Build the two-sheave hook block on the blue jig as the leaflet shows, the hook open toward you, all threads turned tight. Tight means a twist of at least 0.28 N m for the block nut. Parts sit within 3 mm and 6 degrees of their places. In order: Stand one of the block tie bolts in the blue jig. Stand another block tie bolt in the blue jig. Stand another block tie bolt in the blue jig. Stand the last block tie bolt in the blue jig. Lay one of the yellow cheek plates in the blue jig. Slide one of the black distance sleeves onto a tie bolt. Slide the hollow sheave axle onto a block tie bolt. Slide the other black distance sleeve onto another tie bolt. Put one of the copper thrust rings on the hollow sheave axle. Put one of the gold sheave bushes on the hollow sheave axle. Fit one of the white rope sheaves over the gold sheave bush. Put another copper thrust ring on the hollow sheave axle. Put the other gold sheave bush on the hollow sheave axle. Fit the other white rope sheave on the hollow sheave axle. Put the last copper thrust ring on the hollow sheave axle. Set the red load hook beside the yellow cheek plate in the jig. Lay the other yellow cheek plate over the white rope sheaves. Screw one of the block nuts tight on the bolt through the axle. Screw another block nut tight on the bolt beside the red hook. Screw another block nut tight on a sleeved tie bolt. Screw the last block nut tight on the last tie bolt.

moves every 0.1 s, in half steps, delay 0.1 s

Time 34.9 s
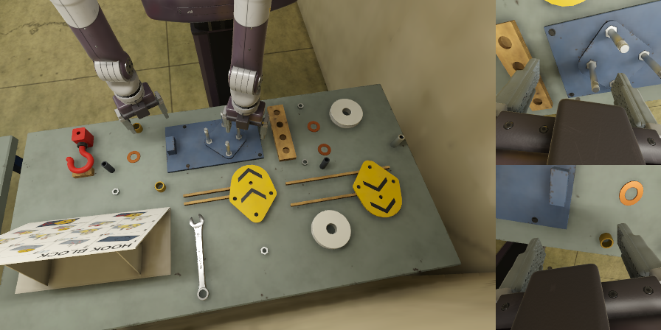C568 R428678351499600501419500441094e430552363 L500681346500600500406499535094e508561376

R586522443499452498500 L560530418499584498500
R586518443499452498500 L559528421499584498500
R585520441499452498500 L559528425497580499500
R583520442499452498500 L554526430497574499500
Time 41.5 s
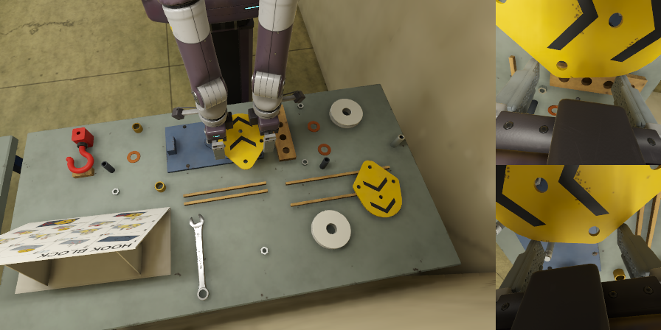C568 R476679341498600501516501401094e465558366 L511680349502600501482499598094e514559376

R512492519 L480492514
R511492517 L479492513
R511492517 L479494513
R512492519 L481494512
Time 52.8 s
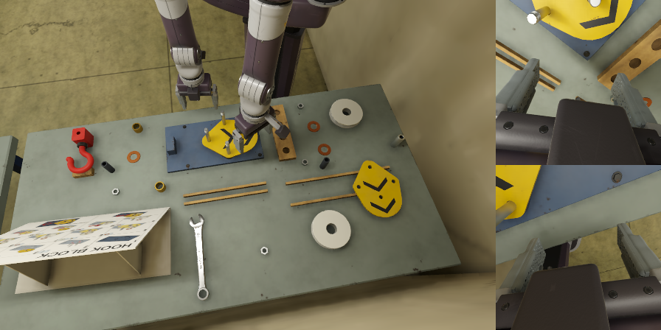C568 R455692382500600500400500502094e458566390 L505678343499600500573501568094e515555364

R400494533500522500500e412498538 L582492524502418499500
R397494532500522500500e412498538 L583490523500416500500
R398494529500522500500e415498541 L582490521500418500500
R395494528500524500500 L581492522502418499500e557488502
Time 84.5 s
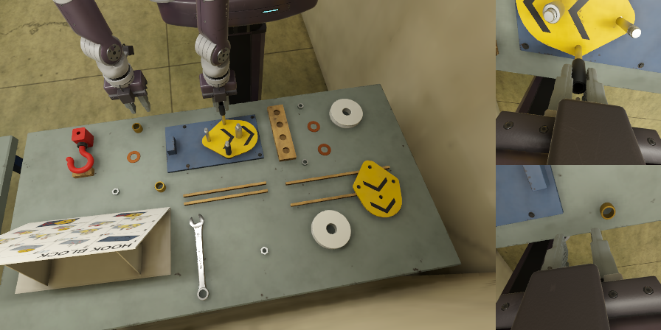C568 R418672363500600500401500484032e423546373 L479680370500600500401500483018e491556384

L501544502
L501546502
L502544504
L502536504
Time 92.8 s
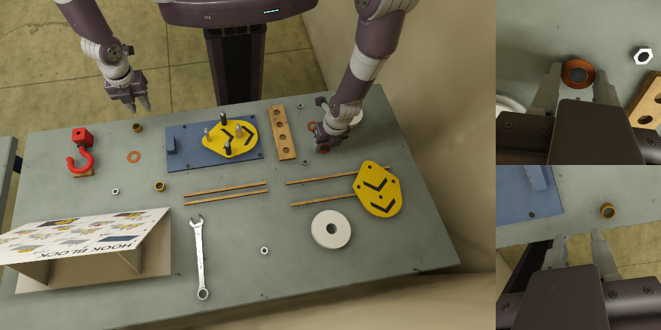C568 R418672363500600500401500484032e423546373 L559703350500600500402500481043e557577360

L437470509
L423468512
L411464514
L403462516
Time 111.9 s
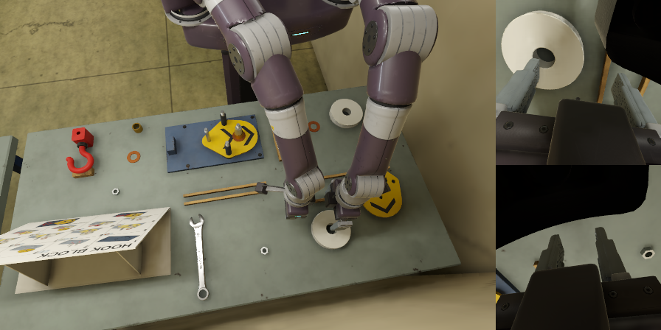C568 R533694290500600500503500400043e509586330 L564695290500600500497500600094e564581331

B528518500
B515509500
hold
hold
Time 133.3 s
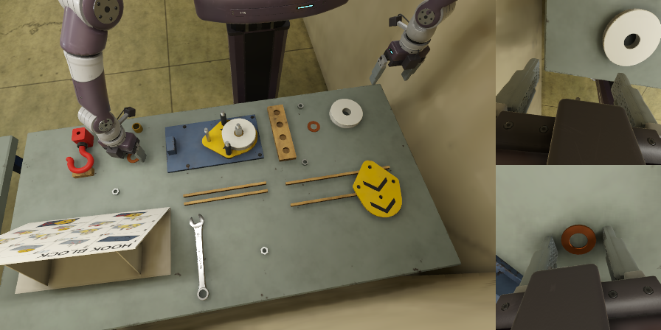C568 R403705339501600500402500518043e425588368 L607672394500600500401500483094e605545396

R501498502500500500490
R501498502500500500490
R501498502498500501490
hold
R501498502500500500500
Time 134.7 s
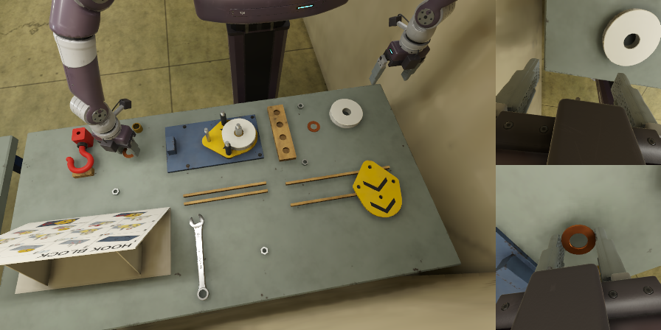C568 R405691340500600499402500518042e428572369 L607672394500600500401500483094e605545396

R590458519502494499500
R600474521501494497500
R604482524501494497500
R601482523501494497500
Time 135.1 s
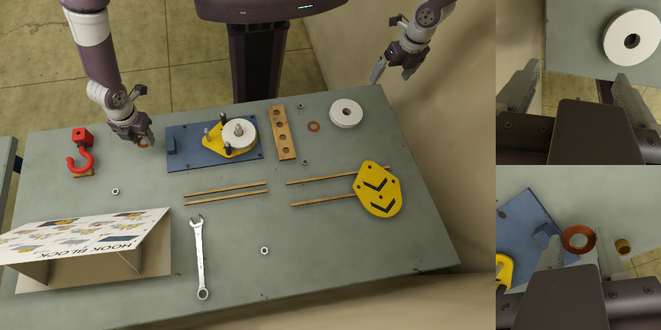C568 R422683343500600500401500514042e437564370 L607672394500600500401500483094e605545396

R603482522499494498500
R603484522499494498500
R604484524501494497500
R603484522502494499500
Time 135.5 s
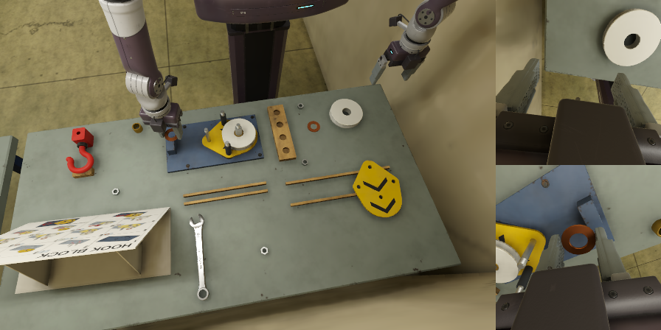C568 R443680347499600499401500510042e451557369 L607672394500600500401500483094e605545396

R603482522502492499500
R601484523501494497500
R599484524501494497500
R593486520501494497500
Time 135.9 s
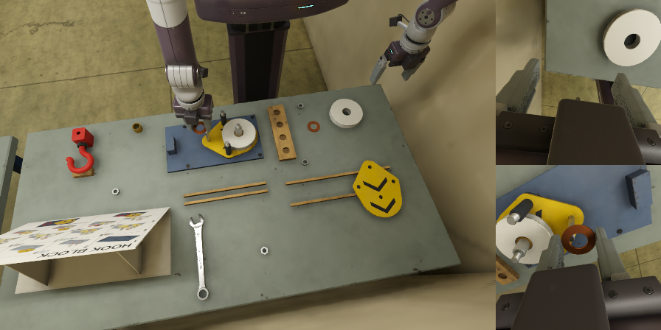C568 R468676352499600500400499506042e470551371 L607672394500600500401500483094e605545396

R582488517501494497500
R571492516
R561500514499496498500
R551510512
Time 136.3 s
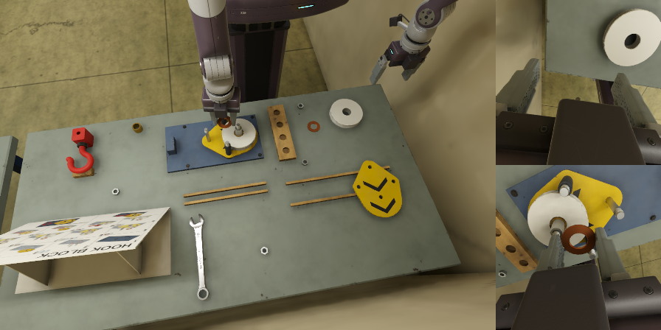C568 R484674355500600500400500502042e481550373 L607672394500600500401500483094e605545396

R531516509
R515518504
R504512503
hold
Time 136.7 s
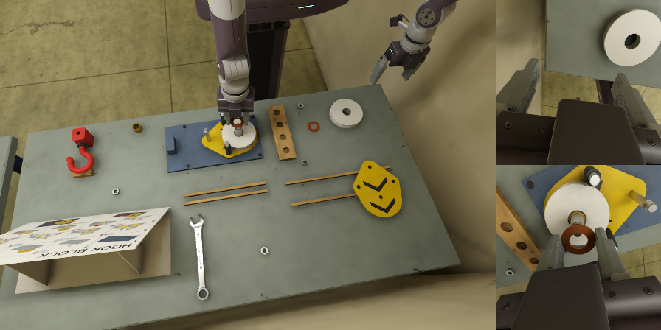C568 R490677356500600500400500501042e485553373 L607672394500600500401500483094e605545396

hold
hold
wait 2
R496498500
hold
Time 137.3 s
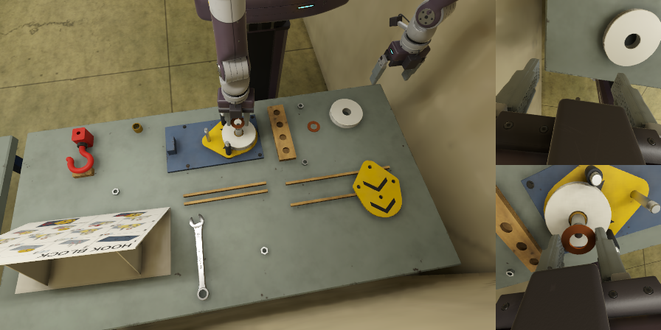C568 R491678356500600500400500501042e485553373 L607672394500600500401500483094e605545396

hold
hold
R500514504
R501530506
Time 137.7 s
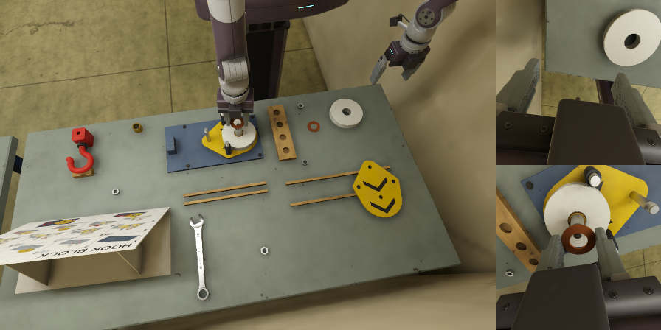C568 R490678356500600500400500501042e485554372 L607672394500600500401500483094e605545396

R501534506
R499530503
R499522503
R498512501
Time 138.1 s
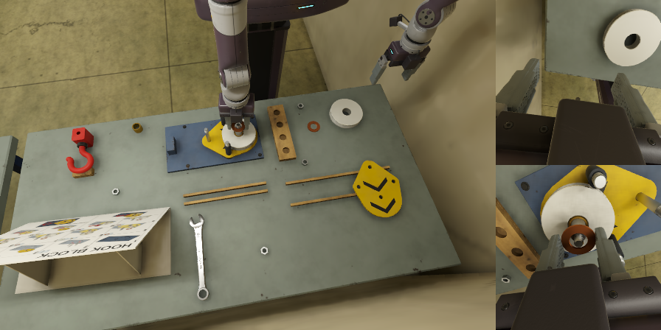C568 R491685357500600500400500501042e486560370 L607672394500600500401500483094e605545396

R499506503
R497506504
hold
hold
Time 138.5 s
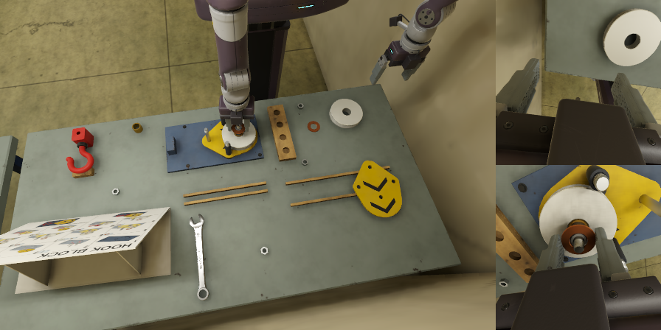C568 R491687357500600500400500501042e486562369 L607672394500600500401500483094e605545396

hold
R498512501
R498526501
R498530501
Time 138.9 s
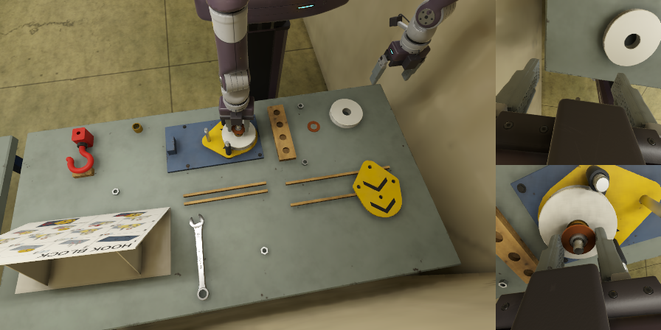C568 R491689357500600500400500501042e487564368 L607672394500600500401500483094e605545396

R498522501
R499512503
hold
hold
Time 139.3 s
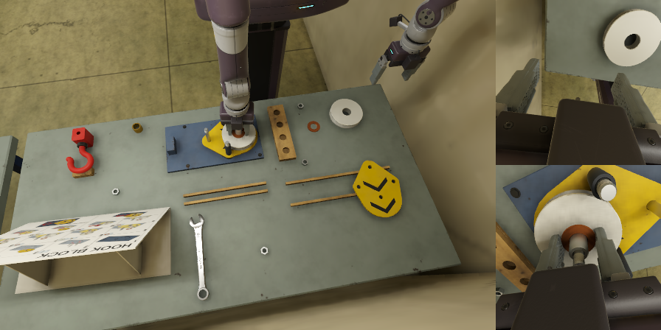C568 R491694356500600500400500501042e487567367 L607672394500600500401500483094e605545396

hold
hold
R498498501500500500515
hold
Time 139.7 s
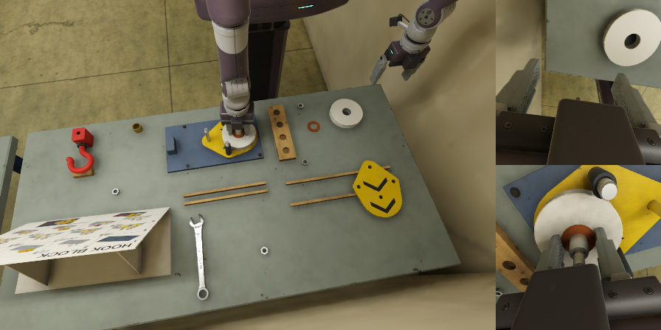C568 R491694356500600500400500501045e487567367 L607672394500600500401500483094e605545396

hold
hold
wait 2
R499482503
R497462504
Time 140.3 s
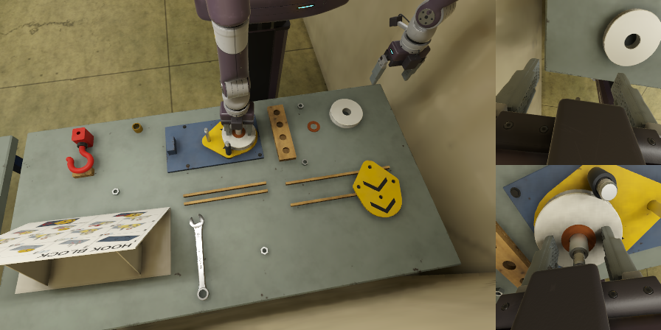C568 R491692357500600500400500501057e487566368 L607672394500600500401500483094e605545396

R496436502
R489422501
R462426504500502500500
R433446509502506499500
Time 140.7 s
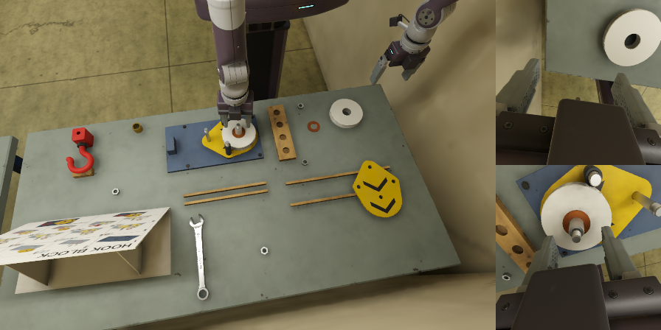C568 R489679357500600499400500501057e485556371 L607672394500600500401500483094e605545396

R412478513502508499500
R401504512501508502500
R395516515501508502500e422514497 Le502500499
R394518516501508502500e420516500
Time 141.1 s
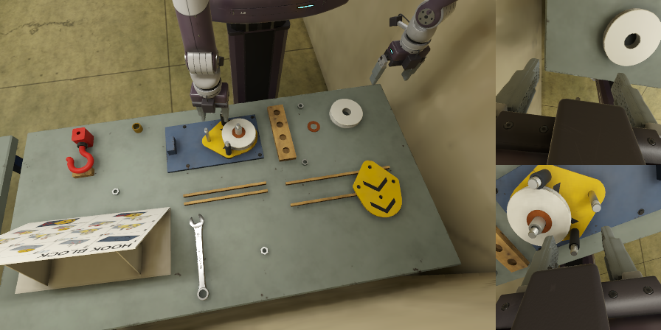C568 R468677359501600500400501507057e468551373 L607672394500600500401500483094e606545396

R394516516500510500500e416518507
R395516518500510500500e416518511 Le498500501
R394516516498508501500
R394518516499508503500
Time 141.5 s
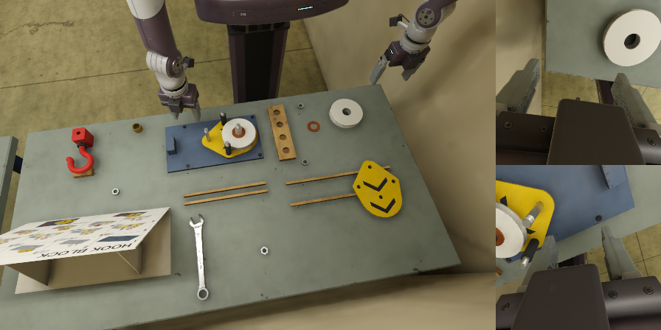C568 R449680362502600500401502513057e454554375 L607672394500600500401500483094e605545396

R392518517501510502500
R392518517501510502500
R393518514499508503500
R396518517499508503500
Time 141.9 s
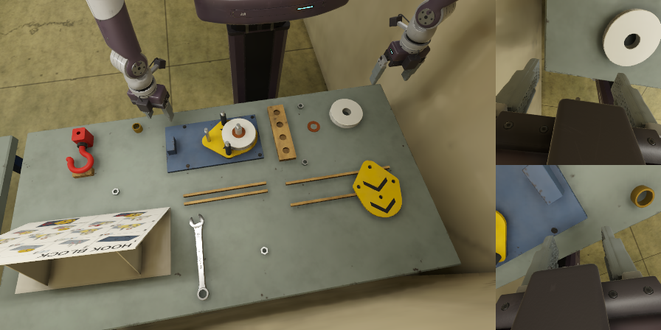C568 R424684365502600500402502520057e434560380 L607672394500600500401500483094e605545396

R404520515500508504500
R417526513502508504500
R437534509501506502500
R459540507
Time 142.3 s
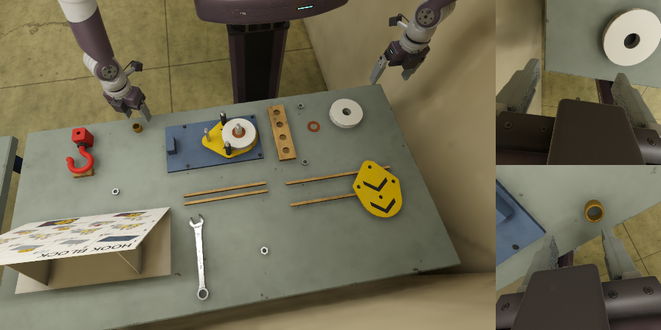C568 R408689367501600500403501524057e425564382 L607672394500600500401500483094e605545396

R479536506
R490526503
R498512501
hold
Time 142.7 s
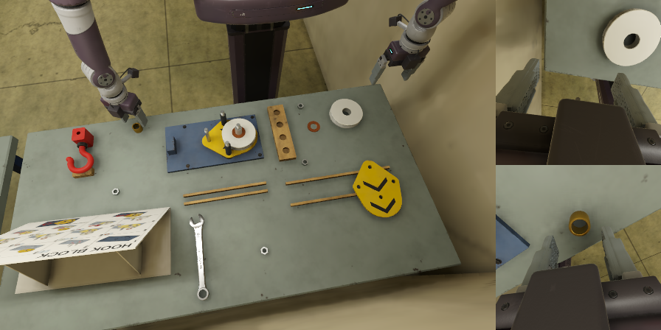C568 R404696367501600500403501525057e420572383 L607672394500600500401500483094e605545396

hold
hold
hold
hold
R496508497500500500491
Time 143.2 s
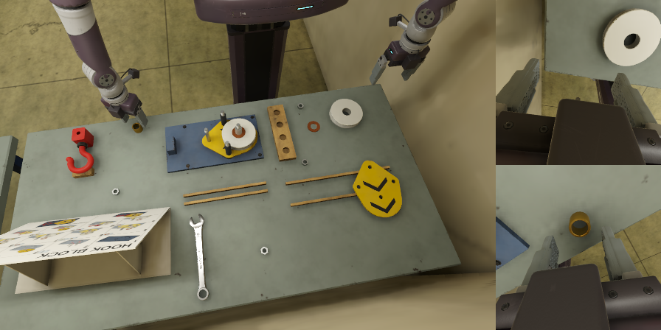C568 R404696367501600500403500525057e420572382 L607672394500600500401500483094e605545396

R492520493
R495528494
R499528498
R500520500
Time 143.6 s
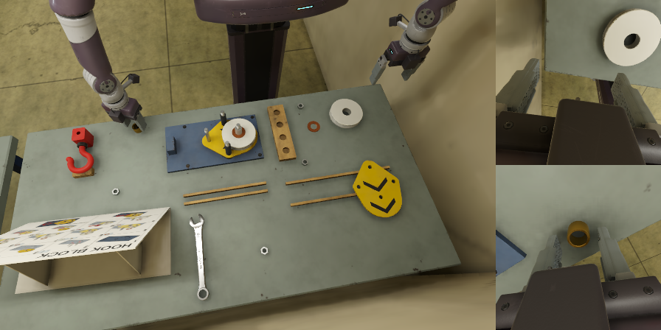C568 R403701366501600501403501525048e419577381 L607672394500600500401500483094e605545396

R501512502
R499506503
hold
hold
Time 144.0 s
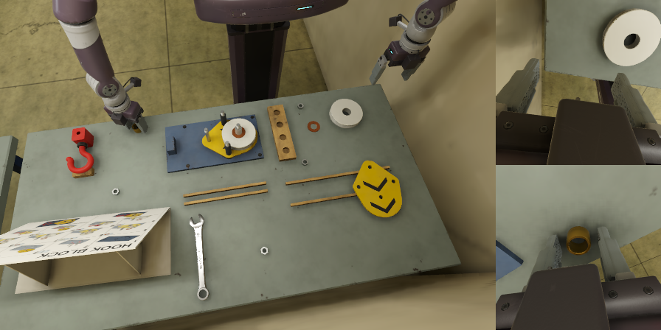C568 R402703366501600500403501525048e419580381 L607672394500600500401500483094e605545396

hold
hold
hold
R504498503
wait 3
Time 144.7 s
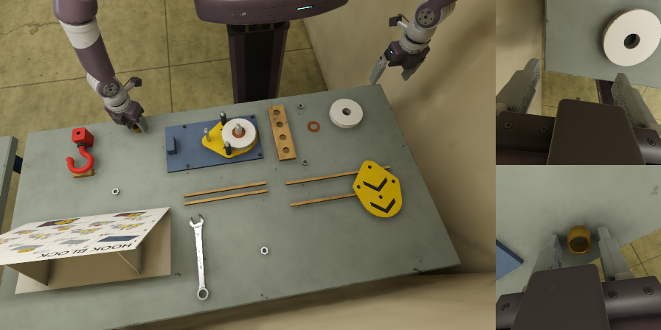C568 R403703366501600500403500525048e419580381 L607672394500600500401500483094e605545396

R499498503500500500460
R499498503500500500460
R501498502500500500460
R501498502500500500490
R501498502498500501490
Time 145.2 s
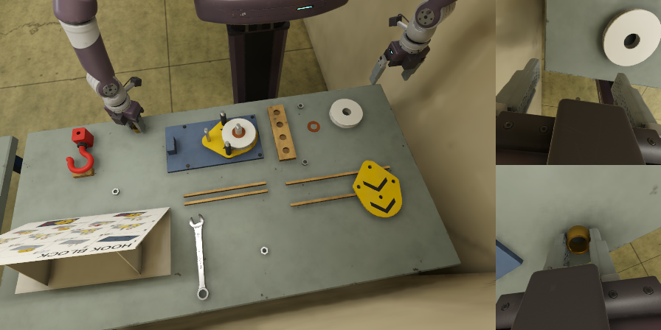C568 R403703366501600500403500525029e419580381 L607672394500600500401500483094e605545396

R501498502498500501490
R501498502
hold
hold
hold
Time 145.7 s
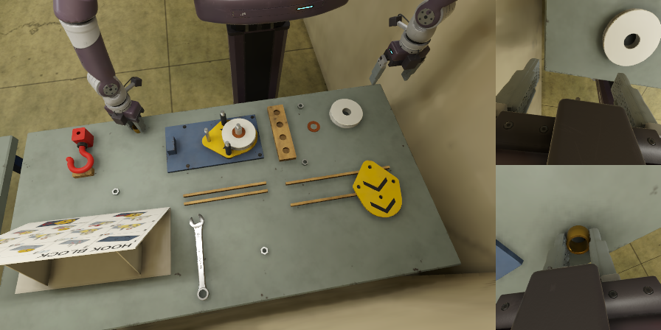C568 R403703366500600500403500525029e419580381 L607672394500600500401500483094e605545396

hold
R505482502
R516468501
R535460498
R555462497502498499500
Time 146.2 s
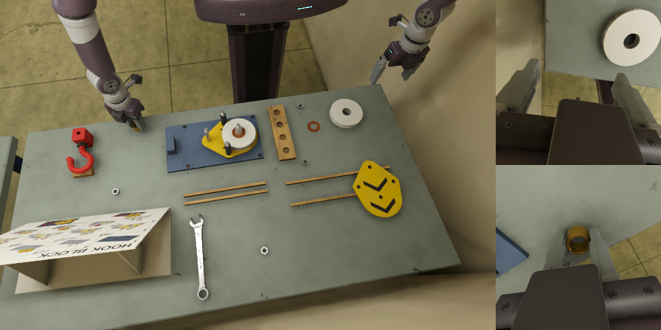C568 R406698366500600500403500525029e422574381 L607672394500600500401500483094e605545396

R573462494502494499500
R588462492499494498500
R596460490499494498500
R599460492499494498500
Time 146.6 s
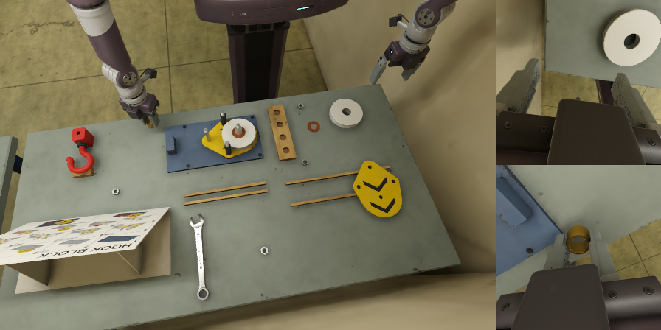C568 R423690364500600500402500521029e433565377 L607672394500600500401500483094e605545396

R599460492501494497500
R599460492502494499500e578458490
R598458491502494499500e582464499
R597460491499494498500e580462502 Le502500499
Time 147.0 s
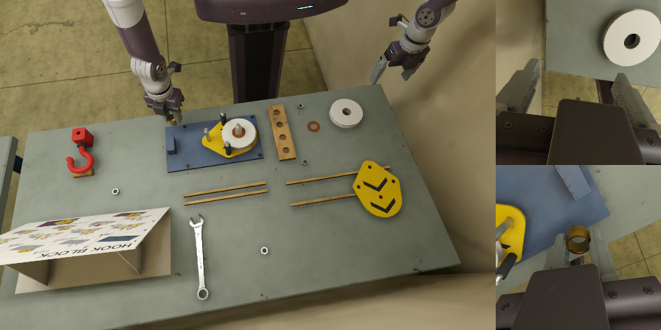C568 R444682361499600500401499517029e449556374 L607672394500600500401500483094e606544395

R597460491499496498500e576464504
R598460491501494497500e579464505 Le498500501
R597458489502494499500e577466515
R596460490502494499500e573470517 Le498500501
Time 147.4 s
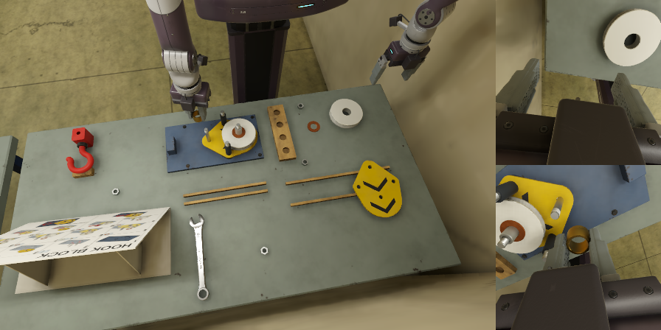C568 R463675360500600500401500513029e462550374 L607672394500600500401500483094e606545396

R593460489499494498500
R591466490
R583482492501496497500
R570500492501496497500
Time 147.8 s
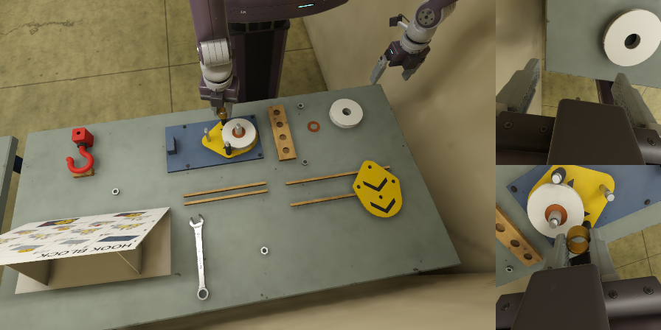C568 R484667357499600500400499510029e480544379 L607672394500600500401500483094e605545396

R543526496
R517542498
R503540501499498498500
R499526503
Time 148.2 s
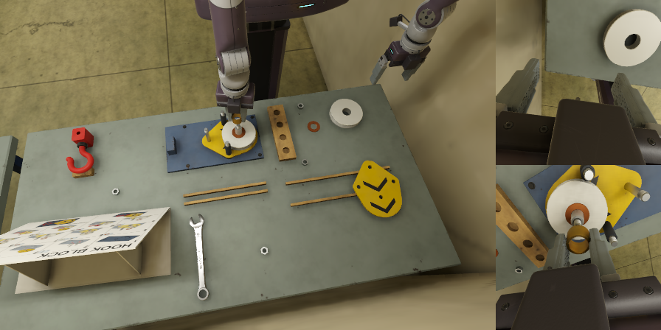C568 R490673356500600501400500509029e484548376 L607672394500600500401500483094e605545396

R499512503
hold
hold
hold
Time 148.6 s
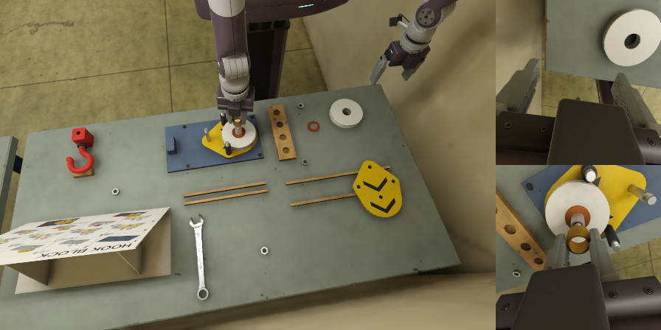C568 R491676356500600500400500508029e485552374 L607672394500600500401500483094e606544396

hold
hold
R497498499
R496498500
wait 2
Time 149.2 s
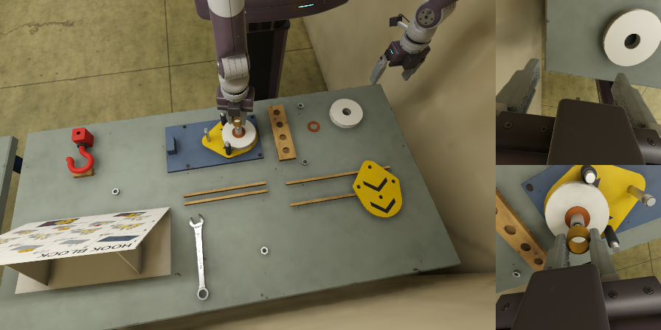C568 R490676356500600500400500508029e484552374 L607672394500600500401500483094e606545396

hold
R502514504
R504528507
R503534505
R499530503
